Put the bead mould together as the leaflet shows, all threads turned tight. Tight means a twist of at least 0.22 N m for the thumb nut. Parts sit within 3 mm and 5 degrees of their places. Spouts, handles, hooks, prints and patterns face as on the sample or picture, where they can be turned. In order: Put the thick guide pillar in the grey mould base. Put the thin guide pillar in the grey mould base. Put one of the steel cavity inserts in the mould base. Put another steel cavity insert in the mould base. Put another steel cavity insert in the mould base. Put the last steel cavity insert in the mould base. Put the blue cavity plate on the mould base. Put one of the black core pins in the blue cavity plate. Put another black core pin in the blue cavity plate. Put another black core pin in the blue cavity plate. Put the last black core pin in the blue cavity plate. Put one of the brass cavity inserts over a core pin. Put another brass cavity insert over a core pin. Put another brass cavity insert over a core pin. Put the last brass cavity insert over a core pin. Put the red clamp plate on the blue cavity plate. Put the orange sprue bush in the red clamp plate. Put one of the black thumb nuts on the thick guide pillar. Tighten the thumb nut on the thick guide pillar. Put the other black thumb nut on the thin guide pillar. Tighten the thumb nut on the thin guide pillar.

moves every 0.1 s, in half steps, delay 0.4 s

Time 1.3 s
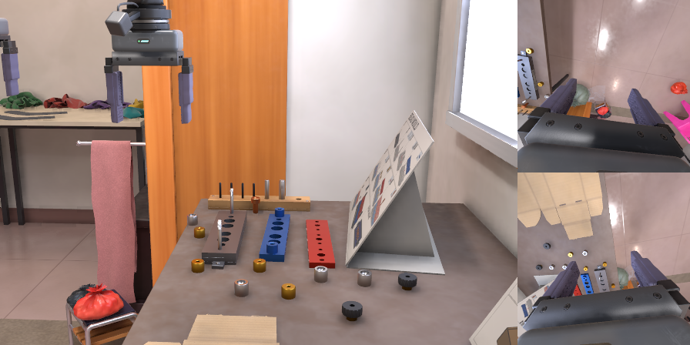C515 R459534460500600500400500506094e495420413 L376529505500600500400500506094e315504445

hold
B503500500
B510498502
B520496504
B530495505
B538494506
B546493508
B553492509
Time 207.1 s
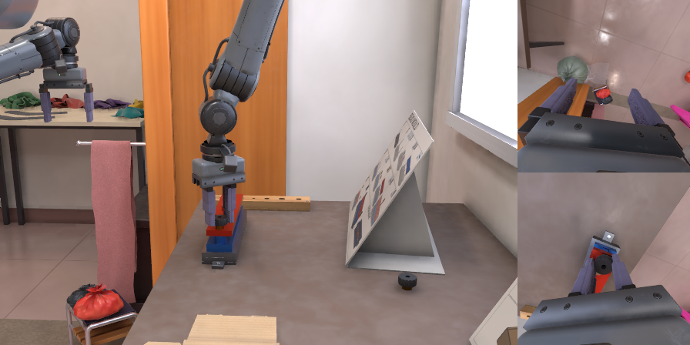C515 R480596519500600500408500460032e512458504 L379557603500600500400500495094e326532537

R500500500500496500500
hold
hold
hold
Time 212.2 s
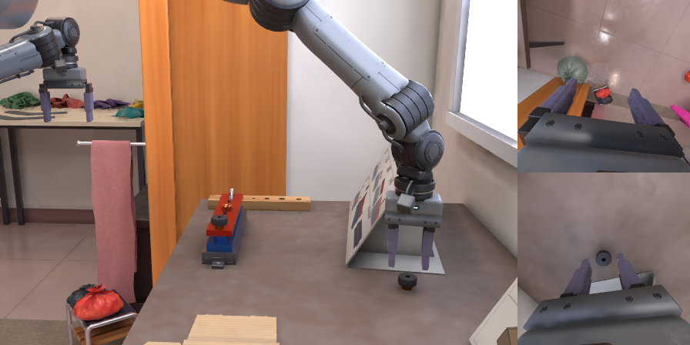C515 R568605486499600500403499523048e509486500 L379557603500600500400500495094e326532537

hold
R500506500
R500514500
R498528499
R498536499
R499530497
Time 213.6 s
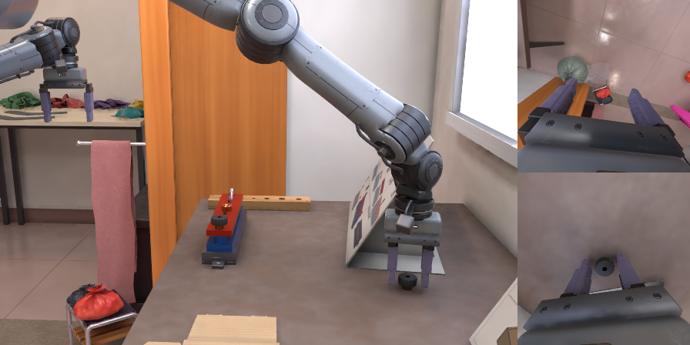C515 R568613486500600500403500523048e503500493 L379557603500600500400500495094e326532537

R500500500500500500460
R500500500500500500490
R500498500500500500490
R499488502500500500490
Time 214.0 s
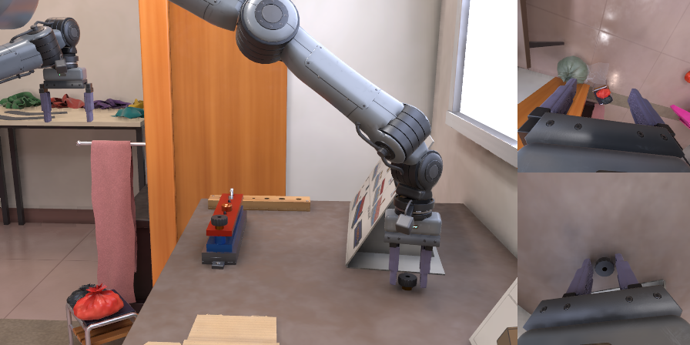C515 R568613486500600500403500524035e503500493 L379557603500600500400500495094e326532537

R501470503
R504442501
R503418499
R501402498500500500500
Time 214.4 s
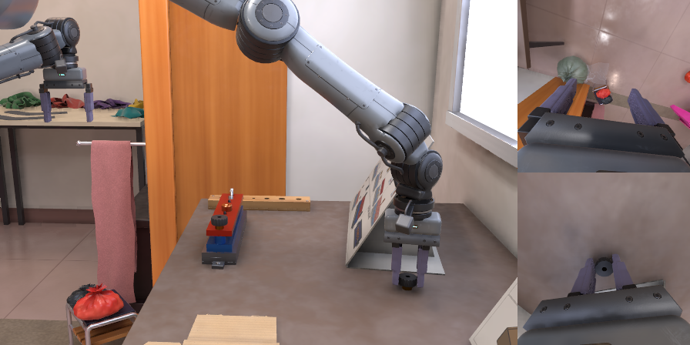C515 R568612486500600500403500524033e504498495 L379557603500600500400500495094e326532537

R498396499
R492398502499498502500
R486398510499494502500
R482400520499490502500
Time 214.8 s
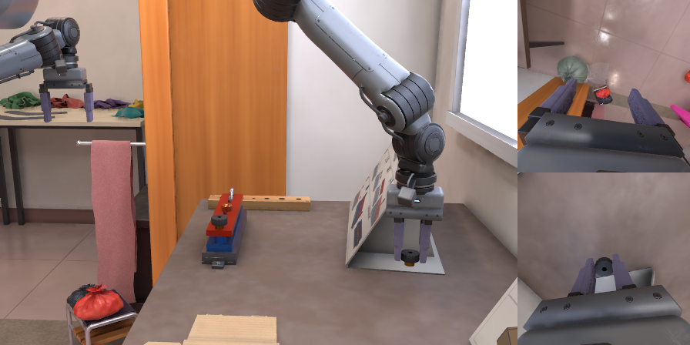C515 R568599487501600500403500524033e510482501 L379557603500600500400500495094e326532537

R479400525499488502500
R476402530502488501500
R476404530502488501500
R473406530499486502500
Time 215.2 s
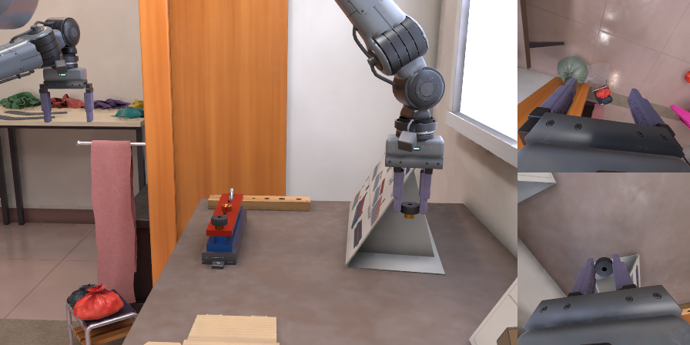C515 R566576488501600500402501521033e512453500 L379557603500600500400500495094e326532537

R472410532499486502500
R471430534500484500500
R468454534500482500500
R459488545501480503500
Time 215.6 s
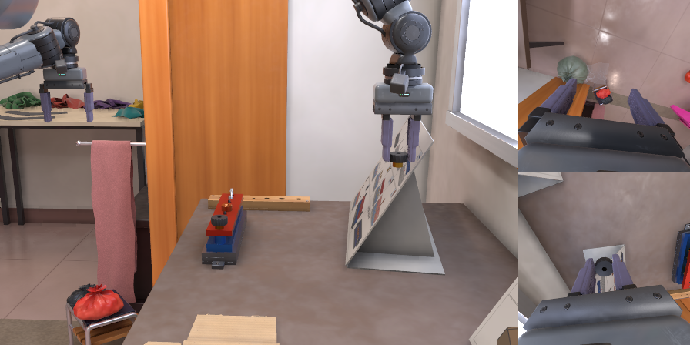C515 R560551494501600500401501510033e504425502 L379557603500600500400500495094e326532537

R450516556501474503500
R441534562500470500500e494498539
R438542567500468500500
R436544568500468500500
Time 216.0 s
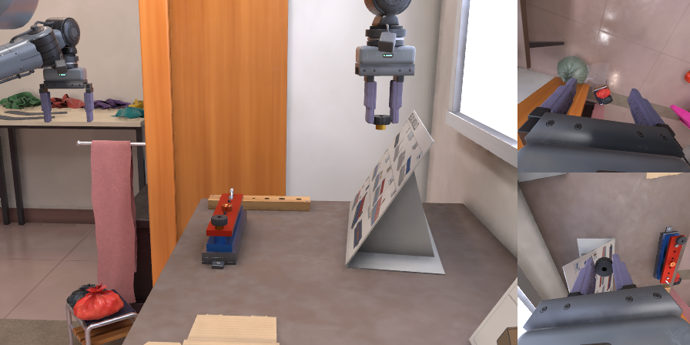C515 R553541503500600500400500496033e498414506 L379557603500600500400500495094e326532537

R436542568500468500500
R436542568500468500500
R435544570500468500500
R435544570500468500500e506524535
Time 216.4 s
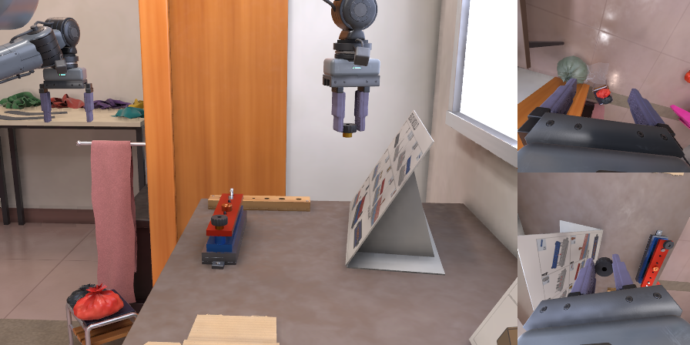C515 R541548516500600500403500475033e497414512 L379557603500600500400500495094e326532537

R436542568500468500500e506526535
R436542568502468501500e508532532
R436542568502468501500
R436544568500468500500
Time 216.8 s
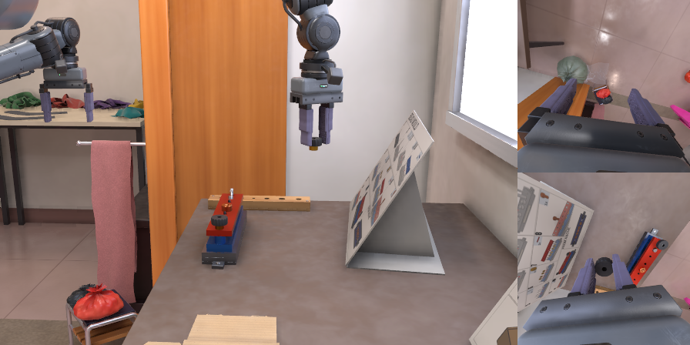C515 R526558531500600500412500452033e498417518 L379557603500600500400500495094e326532537

R435542570500466500500
R436542568500466500500e508550536
R436542568500468500500e502554544
R435542570500468500500e498556547
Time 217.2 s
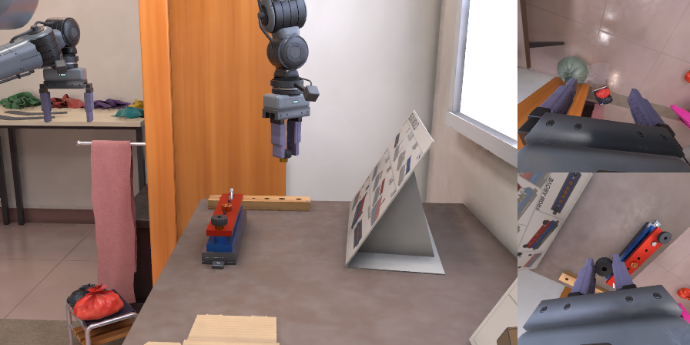C515 R512568547500600500427500432033e500424526 L379557603500600500400500495094e326532537

R437542571503468499500e487552556
R440542566503470499500e474542566
R446540558500474500500
R462534540500482500500
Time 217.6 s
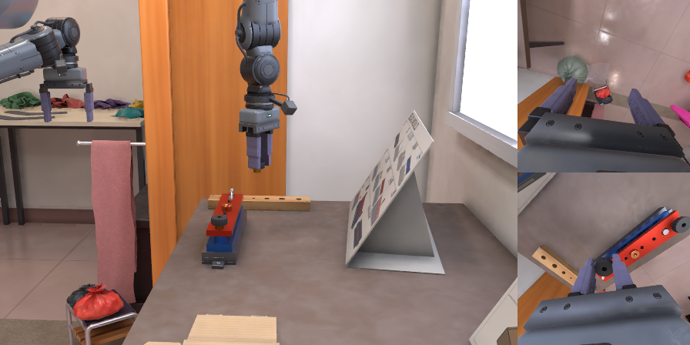C515 R498578562500600499447499415033e502436534 L379557603500600500400500495094e326532537

R481526519502492501500
R495514504
R500504500
R501500503500500500500
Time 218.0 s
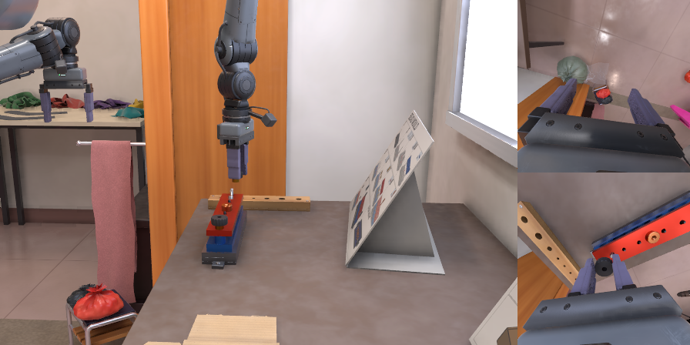C515 R486587575500600500466500406033e496446548 L379557603500600500400500495094e326532537

hold
hold
R501498498 L500504500
Re502500494 L500512500e500510500
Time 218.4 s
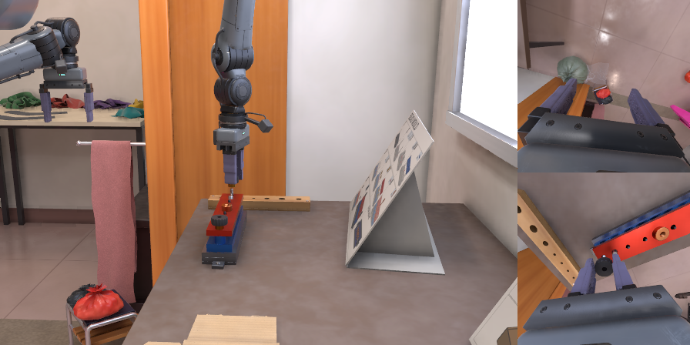C515 R485590577500600500468500405033e495449552 L379557603500600500400500495094e326532537

Re504502491 L500522500e500522500
Re504504486 L500528500e500530500
Re505504484 L500530500e500532500
Re504506483 L500534500e500536500
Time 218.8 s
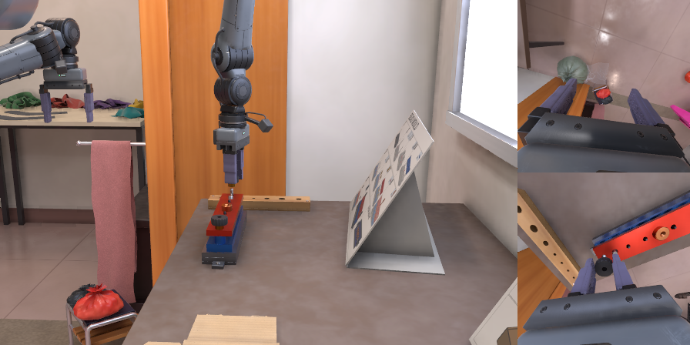C515 R485589577500600500468500405033e495449552 L379558603500600500400500495094e326532537

Re504506483 L500536500e500538500
Re501508484 L500536500e499536502
Re500506486 L500532500e499532502
Re500506488 L500528500e500528500
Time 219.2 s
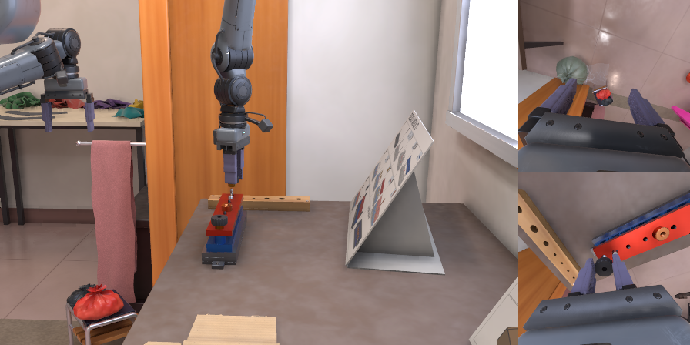C515 R485589577500600500468500405033e495450549 L379565603500600500400500495094e326538537

Re501506491 L500520500e500522500
R500502500 L500514500e500514500
R500502500
hold
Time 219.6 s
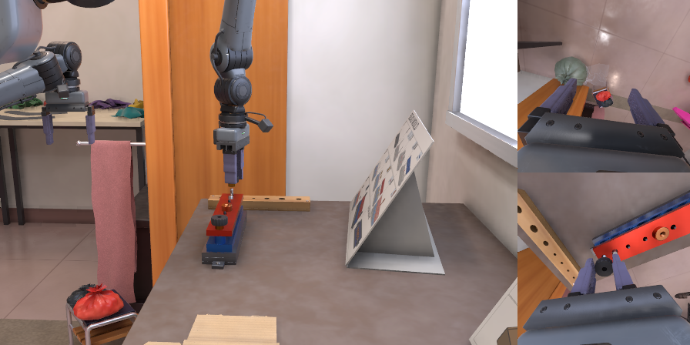C515 R485589577500600500468500405033e496452545 L379572603500600500400500495094e326546537

hold
hold
hold
R500504500
R500508500499498502500
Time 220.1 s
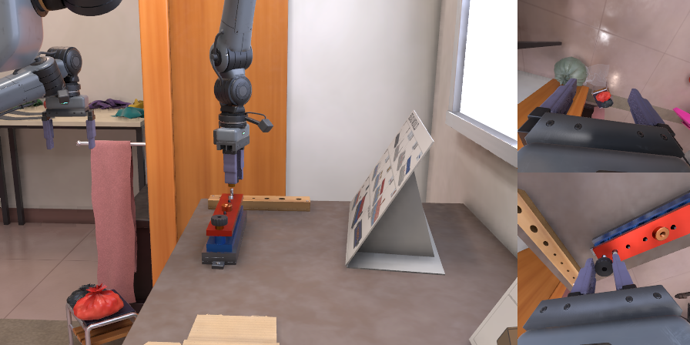C515 R485589577500600500468500405033e496452544 L379575603500600500400500495094e326549537

R497508501
R499508502
R500510500
R500510500
R500508500
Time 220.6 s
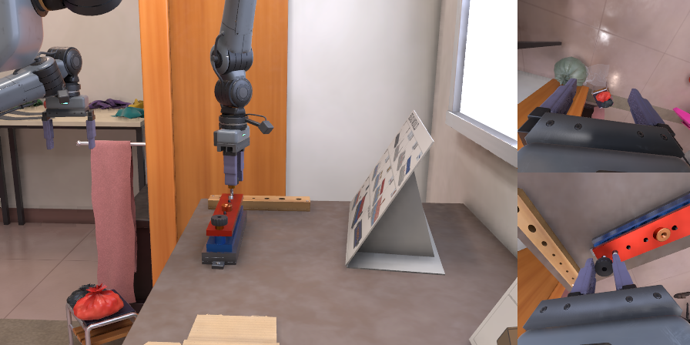C515 R485591577499600500469500405033e496454544 L379575603500600500400500495094e326549537

R500508500
R500510500
R500510500
hold
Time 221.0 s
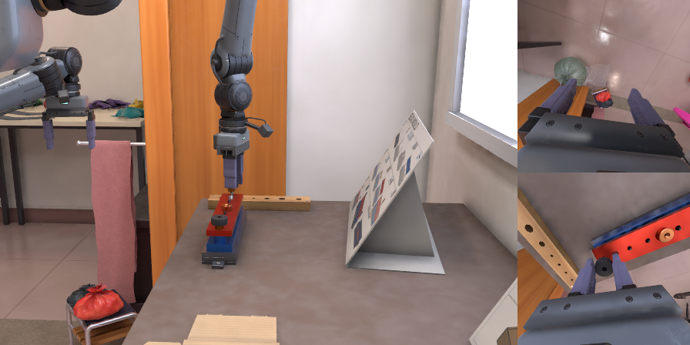C515 R485593577500600500469500405033e496455545 L379575603500600500400500495094e326549537

R500500500
hold
hold
hold
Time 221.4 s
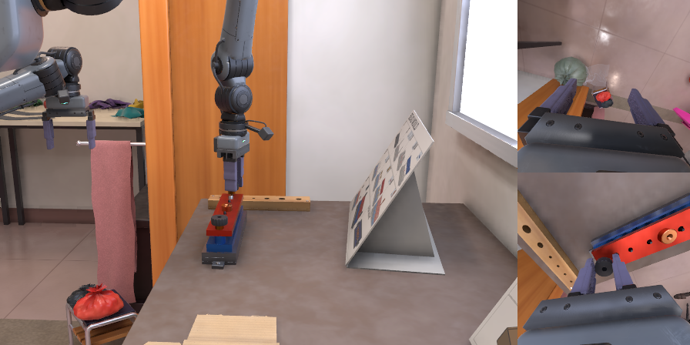C515 R485594577499600500469499405033e496456546 L379575603500600500400500495094e326549537

hold
hold
R500500500500500500510
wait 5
R497500501
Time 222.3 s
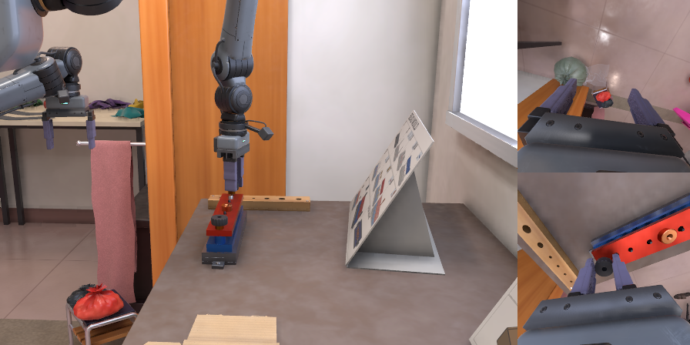C515 R485594577500600500469500405033e496456546 L379575603500600500400500495094e326549537

R493500503
R491500503500488500500
R494500501502448501500
R497500501502414501500
R500500500501402498500e465480535
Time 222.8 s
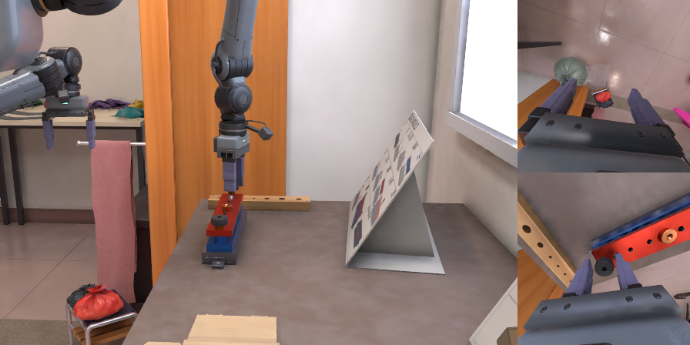C515 R485594577499600500469500405043e496456546 L379575603500600500400500495094e326549537

R500500500501398498500e473486528
R500500500500398500500e487494513
R501500498500400500500e499500502
R500500500500400500500e505502496
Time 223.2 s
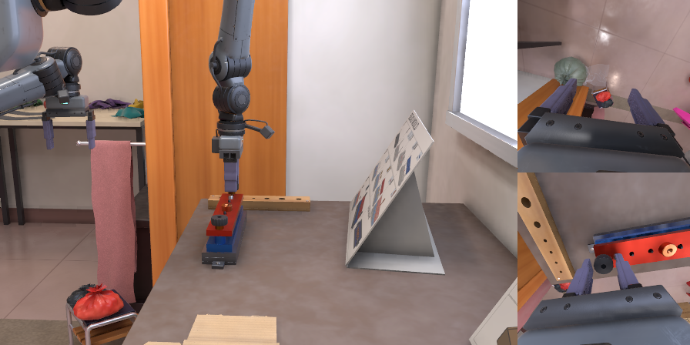C515 R483594577499600500504500400043e493455549 L379575603500600500400500495094e326549537

R500500500500398500500e500500500
R500500500500398500500e501500498
R500500500500400500500e495496504
R500500500500400500500e499498502
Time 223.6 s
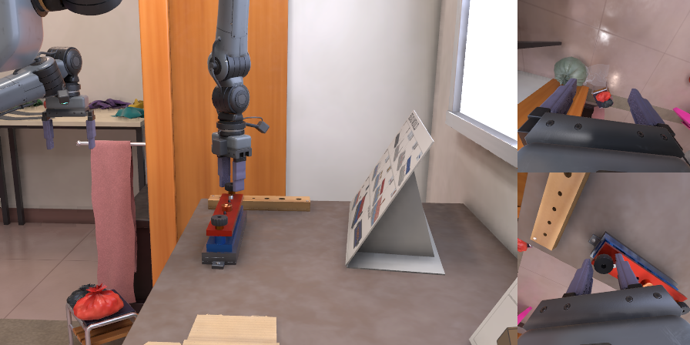C515 R483594577500600500573500432043e490453553 L379575603500600500400500495094e326549537

R500500500500398500500e507502493
R500500500502398501500e501500498
R500500500502398501500e500500500
R500500500500400500500e500500500
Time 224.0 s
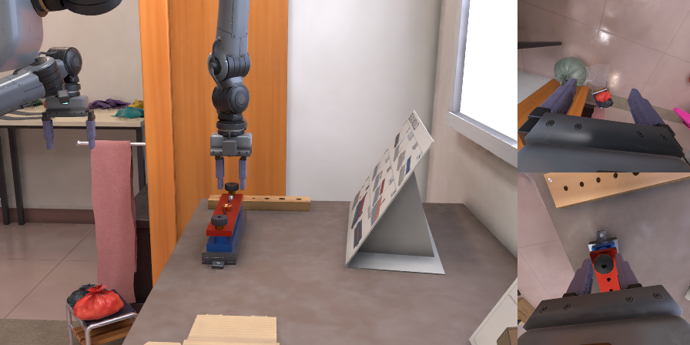C515 R483594577500600500600500503043e489453553 L379575603500600500400500495094e326549537

R500500500500400500500e499500502
R500500500500398500500e501500498
R500500500500398500500
R500500500500398500500e487494513
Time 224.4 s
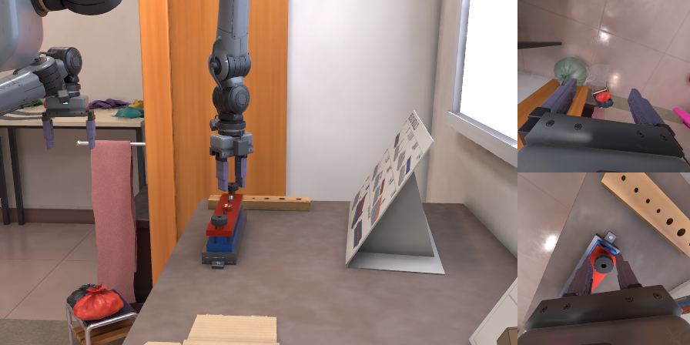C515 R483594577499600500562500579043e490453553 L379575603500600500400500495094e326549537

R499500502500410500460e494496506
R500500500500442500460
R501500498500472500460
R500500500502490501500
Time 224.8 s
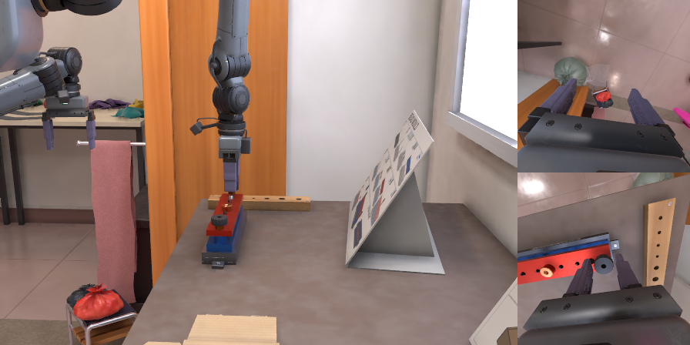C515 R483594577499600500489500599043e488452554 L379575603500600500400500495094e326549537

hold
R500500500500500500490
R500500500500500500490
R500500500500500500490
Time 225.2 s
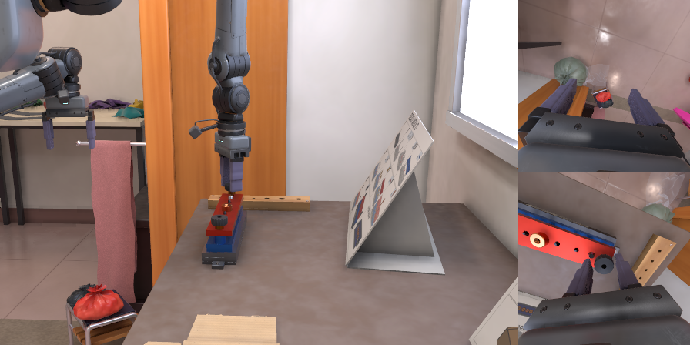C515 R483594577499600500453500588043e487452555 L379575603500600500400500495094e326549537

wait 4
R500500500500546500500
R500502500500592500500
R500502500498606499500
R500502500498606499500
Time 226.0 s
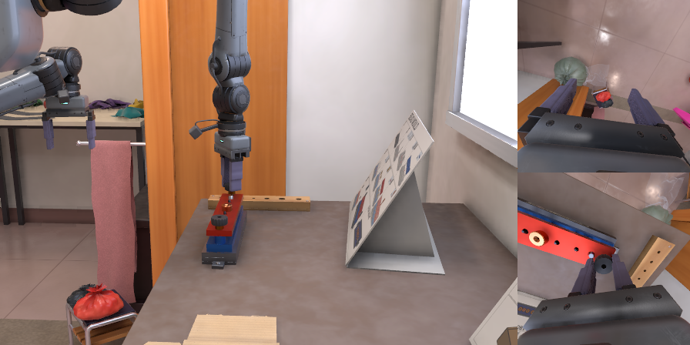C515 R483594577499600500452500588032e487452555 L379575603500600500400500495094e326549537

R500502500500608500500
R500502500499608502500
R500502500499608502500
R500502500499608502500
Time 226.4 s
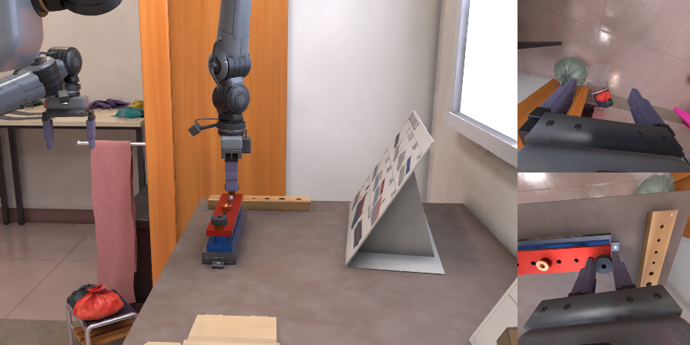C515 R483594577500600500515500599032e494455548 L379575603500600500400500495094e326549537

R500502500499606502500
R500502500499606502500
R500502500499608502500
R500502500499608502500
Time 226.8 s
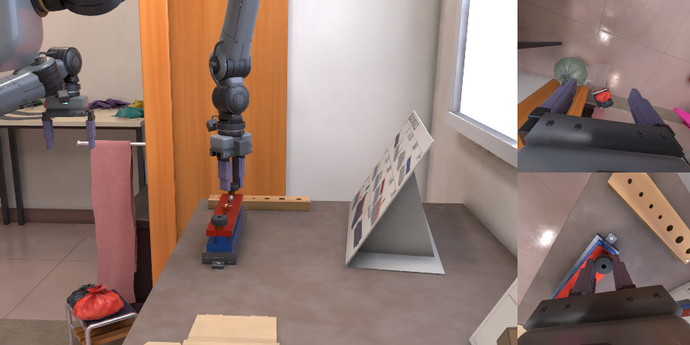C515 R483594577500600500577500564032e499459542 L379575603500600500400500495094e326549537

R500502500499608502500
R500502500499608502500
R500502500499606502500
R500502500501606503500e506510487
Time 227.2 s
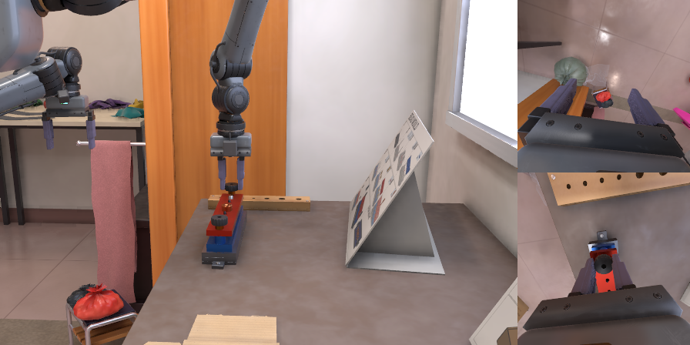C515 R483594577500600500599500488032e504465536 L379575603500600500400500495094e326549537

R500502500501608503500
R500502500500608500500e503506495
R500502500500608500500e498496506
R500502500500606500500
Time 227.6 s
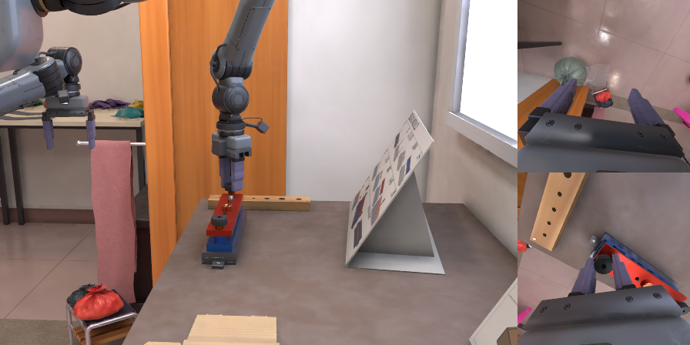C515 R483594577500600500558500419032e506470532 L379575603500600500400500495094e326549537

R500502500500606500500e499498502
R500502500500608500500
R500502500500608500500e498498503
R500502500500608500500
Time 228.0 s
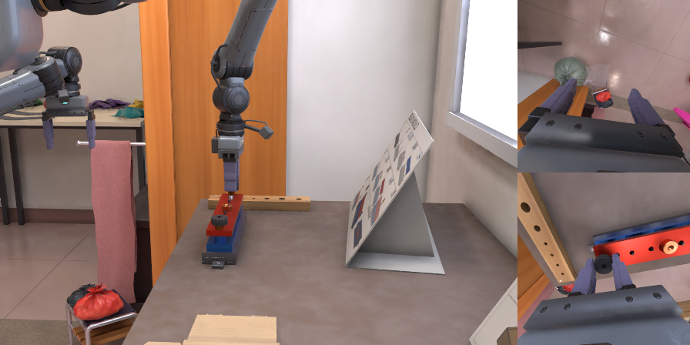C515 R483594577500600500480500402032e506470531 L379575603500600500400500495094e326549537

R500502500500606500500e498496503
R500502500500608500500
R500502500499606502500
R500502500500600500510
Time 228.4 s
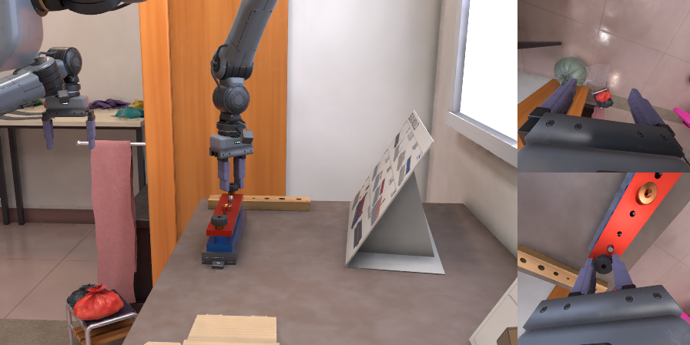C515 R483594577500600500414500448032e506470531 L379575603500600500400500495094e326549537

R500502500500570500500
hold
R500500500500470500500
R499498502500422500500
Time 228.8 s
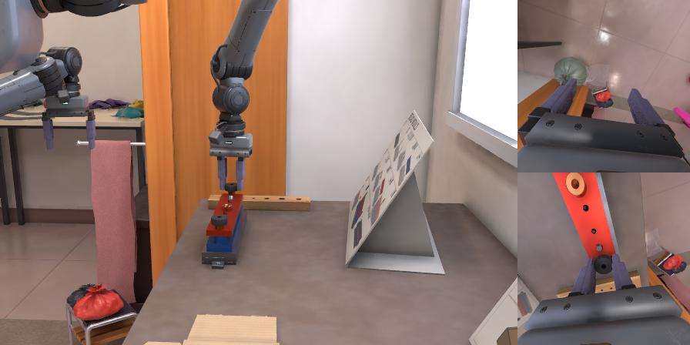C515 R483594577500600500404500527032e507472530 L379575603500600500400500495094e326550537

R499500502500400500500
R500500500500396500500
R500500500500398500500
R500500500500398500500
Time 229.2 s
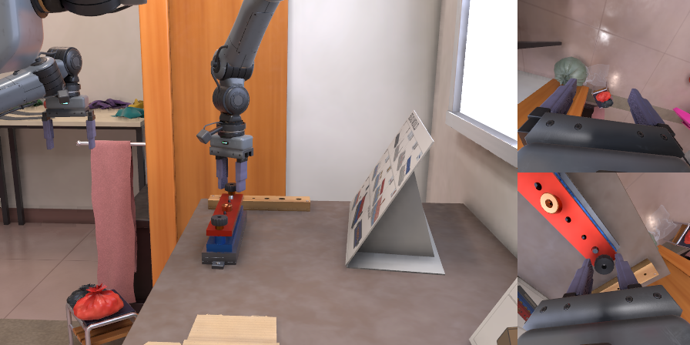C515 R483595577500600500411500546042e507472530 L379575603500600500400500495094e326550537

R500498500500398500500
R500500500500398500500e485472523
R500500500500398500500
R500500500500398500500
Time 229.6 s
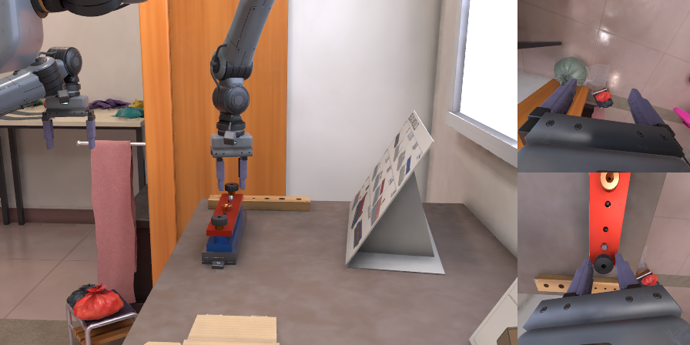C515 R483595577500600500404500471042e505469533 L379575603500600500400500495094e326550537

R500500500502398501500
R500500500502398501500
R500500500500398500500e474474533
R500500500500398500500
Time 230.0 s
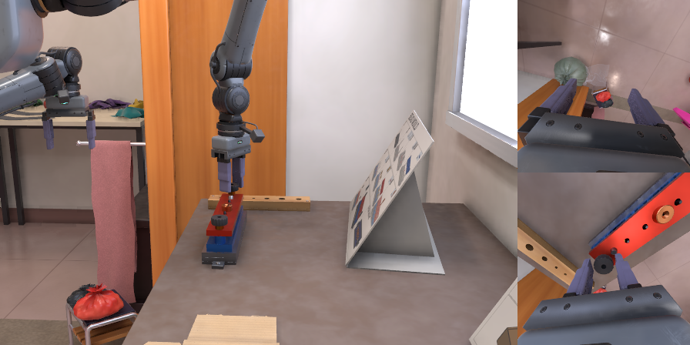C515 R483595577500600500453500412042e502463539 L379575603500600500400500495094e326549537

R500500500500398500500
R501500498501398498500e469480533
R500498500501398498500
R499498502500398500500e480488520
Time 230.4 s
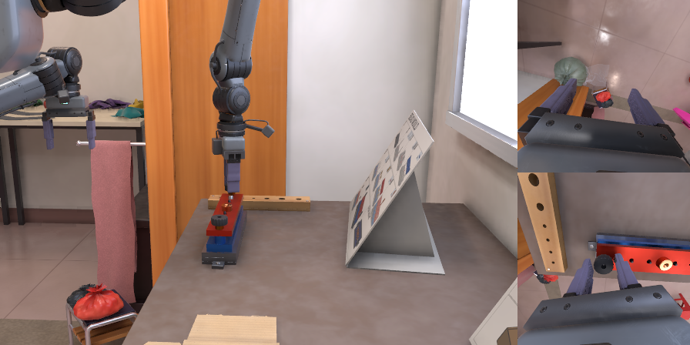C515 R483595577499600500529500404042e497458545 L379575603500600500400500495094e326549537

R500500500499398502500e493496507
R501500498500398500500e500500500
R500500500502398501500e502500497
R498500499502398501500e501500498
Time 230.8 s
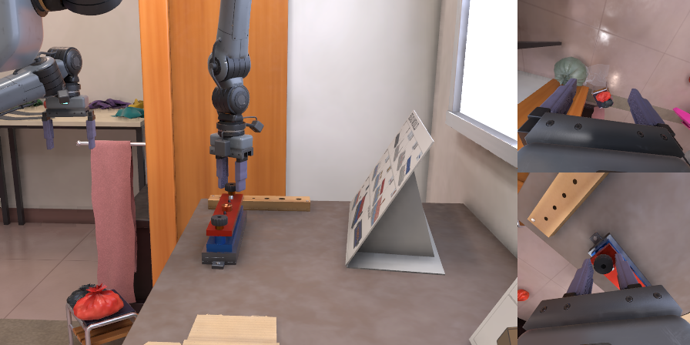C515 R483594577500600500588500453042e491453552 L379575603500600500400500495094e326549537

R500500500500398500500e500500500
R500500500500398500500e500500500
R500500500500398500500e499502502
R500500500500404500460e505502496
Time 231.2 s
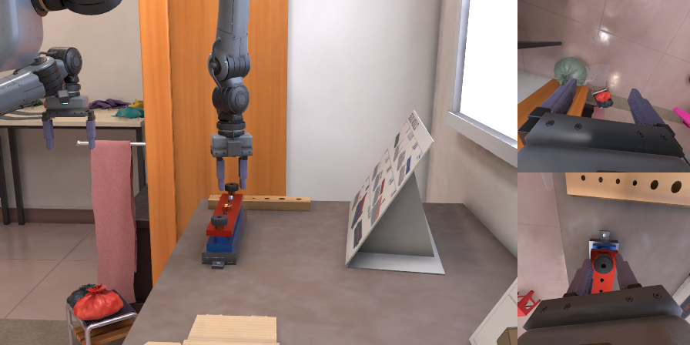C515 R483594577499600500592501538042e490453553 L379575603500600500400500495094e326549537

R500500500500434500460
R500500500500468500460
R500500500500488500464
hold
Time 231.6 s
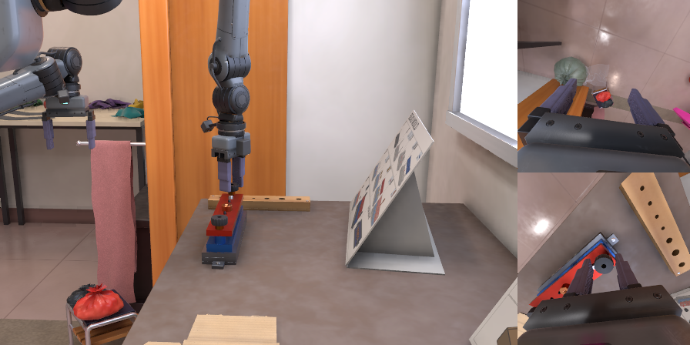C515 R483594577500600500547500588042e490453553 L379575603500600500400500495094e326549537

hold
hold
hold
R500500500500544500500
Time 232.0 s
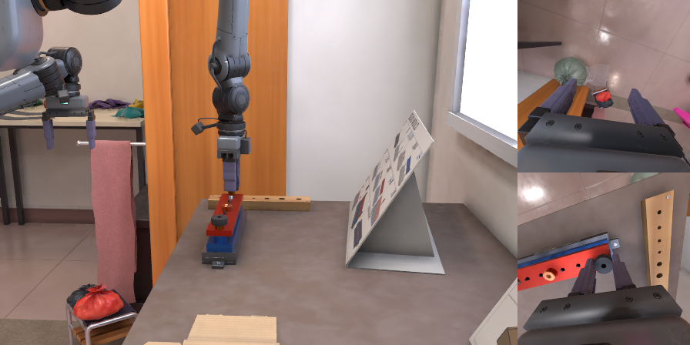C515 R483594577500600500516500599032e489453553 L379575603500600500400500495094e326549537

R500500500500588500500
R500500500500600500500
R500500500500600500500
R500500500500602500500
R500500500500602500500
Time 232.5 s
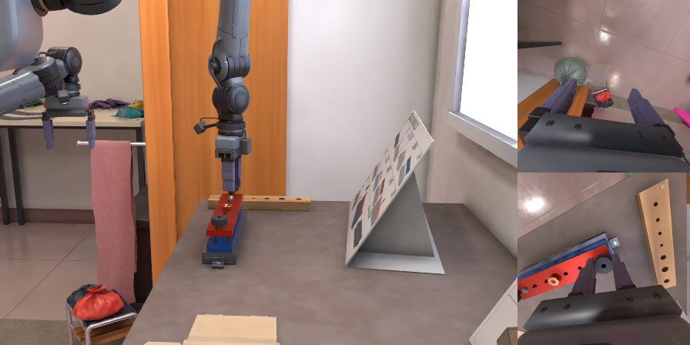C515 R483594577500600500547500588032e493454550 L379575603500600500400500495094e326549537

R500500500500602500500
R500500500500602500500
R500500500500602500500
R500500500500602500500
